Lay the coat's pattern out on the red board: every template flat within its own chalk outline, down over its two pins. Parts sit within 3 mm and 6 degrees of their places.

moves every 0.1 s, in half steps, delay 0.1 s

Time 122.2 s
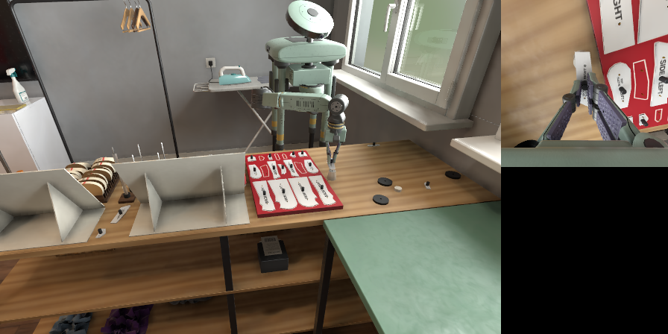C530 R577648523500600501401500514009e504593571

R391500536498468501500
R400502535500474500500
R413506533501480502500
R438520523501486502500
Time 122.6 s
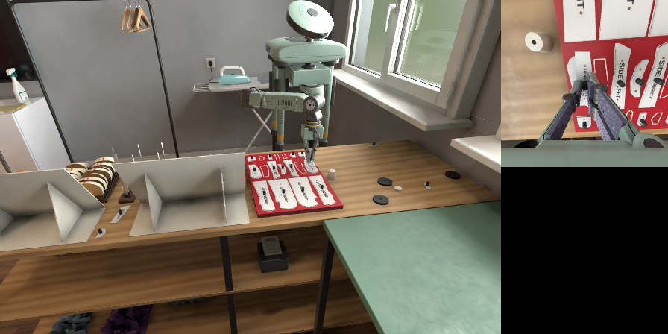C530 R555648530500600500400500492009e491597590

R461532514500492500500
R482532505500496500500
R492522503
R498510501
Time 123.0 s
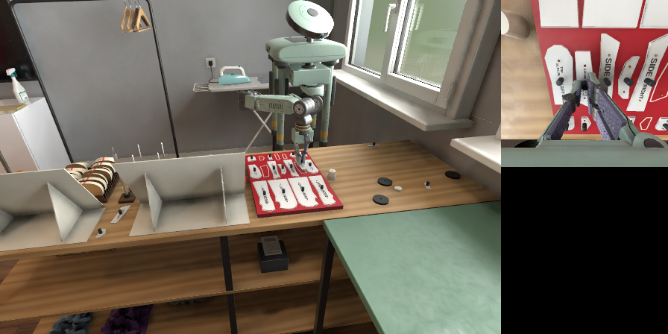C530 R548653532500600500401500487009e487602599

R500504500
hold
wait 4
R501504502
R501506502
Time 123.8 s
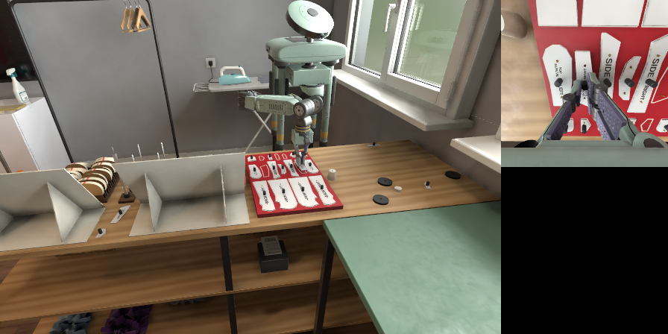C530 R547654532500600500401500487009e487603599

R500510500
R500510500
R500510500
R500508500
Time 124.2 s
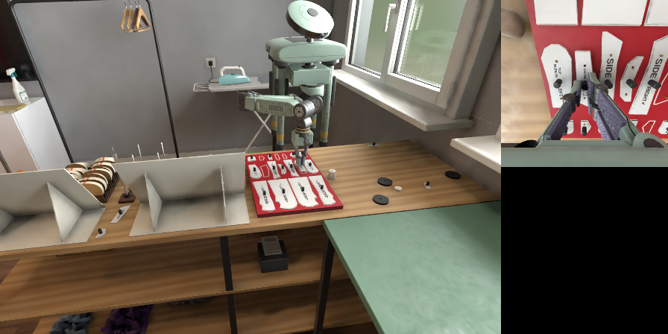C530 R548656532500600500401500487009e487604599

R500508500
R500506500
hold
hold
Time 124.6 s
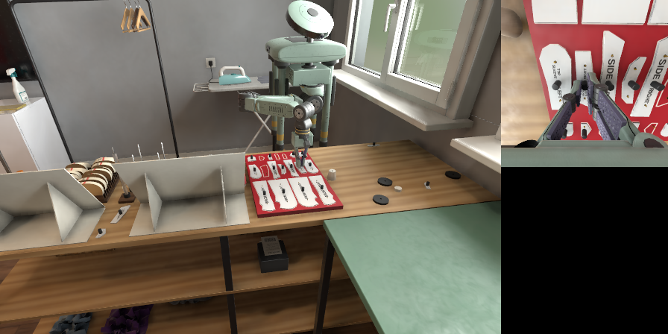C530 R548657533500600500401500487009e487604599

R500502500500500500512
hold
hold
hold
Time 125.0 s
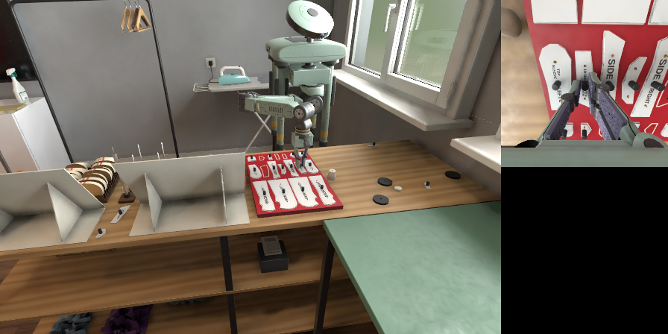C530 R548658533500600500401500487016e487604599

R500492500
R500476500
R506460498500500500507e504486492
R517452493500502500500
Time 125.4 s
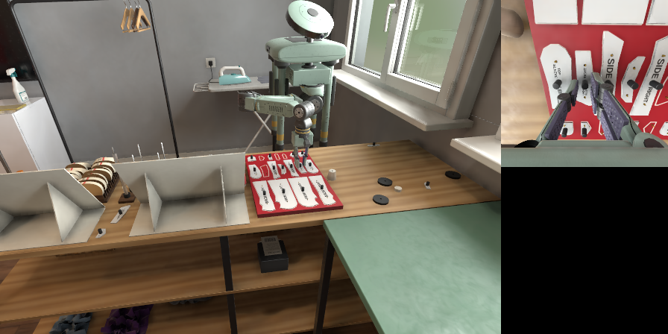C530 R548656533500600500401500487021e487603599

R540458487
R566476479501504497500
R590492472499506496500
R604500465499506496500
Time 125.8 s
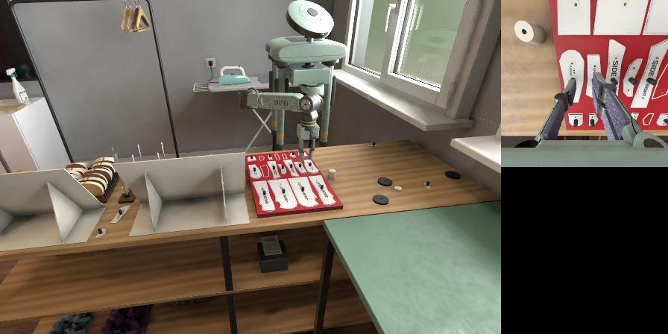C530 R555648530500600500401500488028e490599592

R612500464499508496500
R613500463498510494500
R612500464497512492500
R612500464496512491500
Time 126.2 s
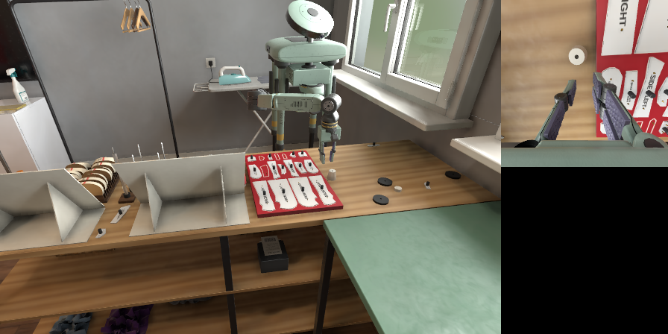C530 R578648523504600499400503494028e501596574

R612500464498514489500e565506429
R613500463498516489500
R615502462498518489500
R613500463496518488500
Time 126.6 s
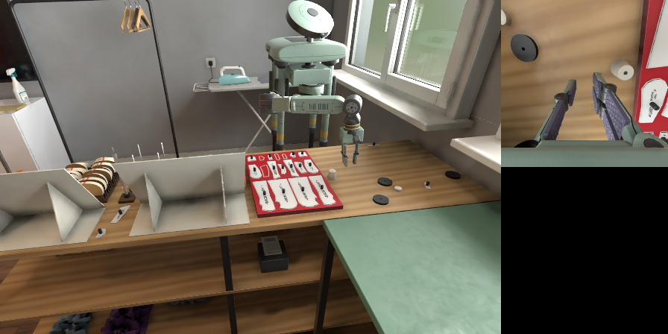C530 R598647517509600498400509503028e515595559

R612500464498516487500
R613500463499514488500
R615500462499512491500
R613500463497512492500
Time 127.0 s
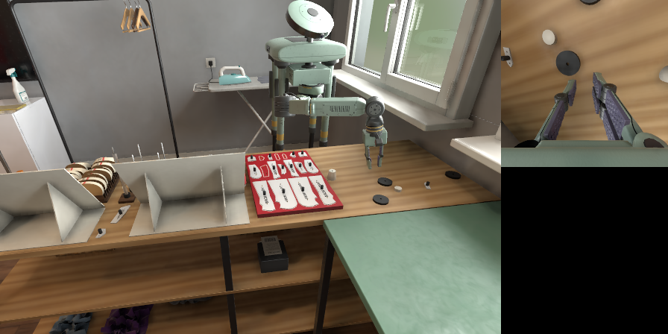C530 R625648509517599496403517515028e532595548

R610500463497510492500
R612500462499510491500
R610504463498508494500
R607508465498506494500
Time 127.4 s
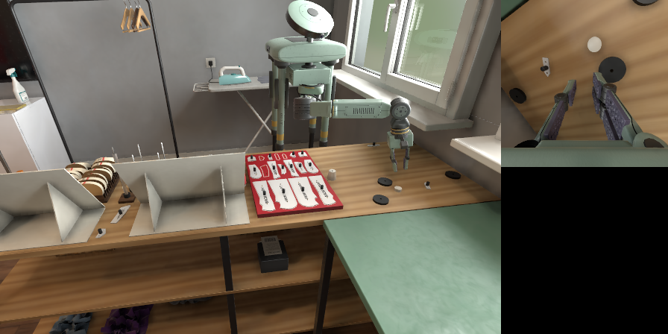C530 R648648502521598495405522523028e552596540

R595520469498504497500
R578538473498504497500
R557544480
R526534489
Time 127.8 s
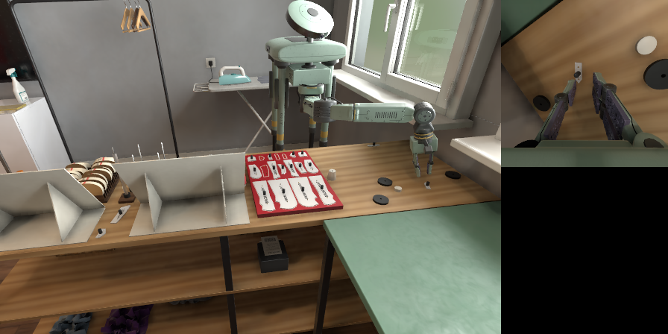C530 R668652496523597494406524526028e572599537

R508518494
hold
R499504498
hold
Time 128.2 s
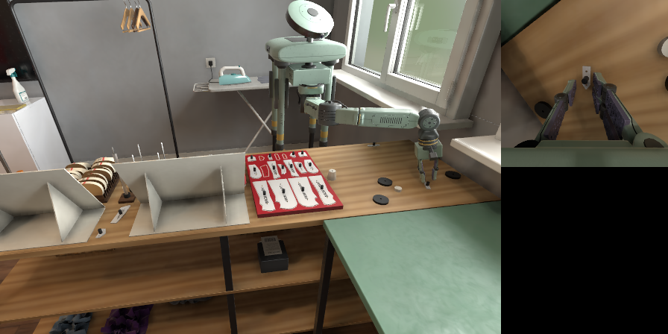C530 R672656494523597493407524526028e576601537

hold
R503514498
R506526498500500500490
R506528498
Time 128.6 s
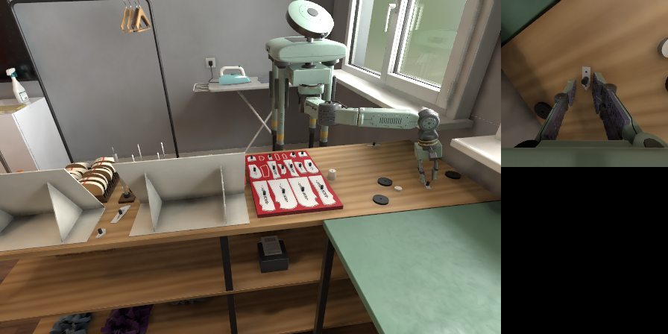C530 R672657494524597493407525526028e576602537

R504518499
hold
hold
hold
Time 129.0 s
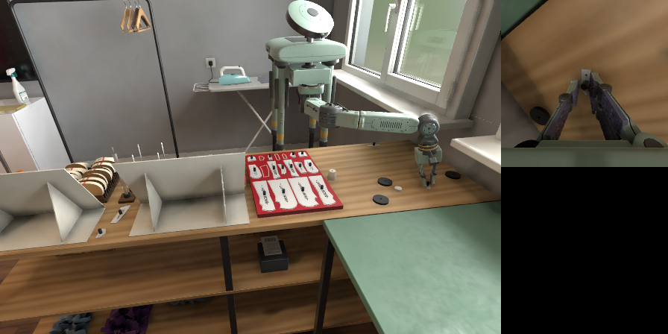C530 R673662494524597493407525526018e577604536

R500500500500500500482
hold
hold
hold
hold
